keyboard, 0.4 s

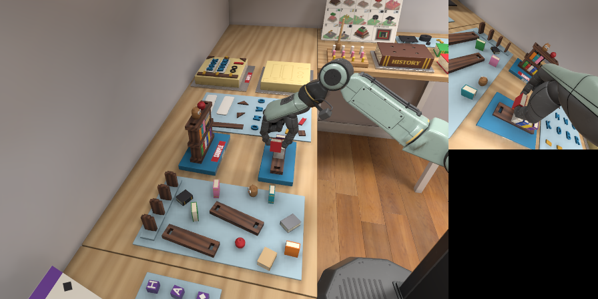R 139 566 679, -2 100 0, -96 -2 28, 17, tips 19 30 148, 21 78 150, 8 54 76, -13 51 68. Camera 690, -2 66 75, 100 3 0

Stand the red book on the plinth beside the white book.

> d15 f34 w3 q2 x15 thumb 1 1 0 ring 0 1 -1
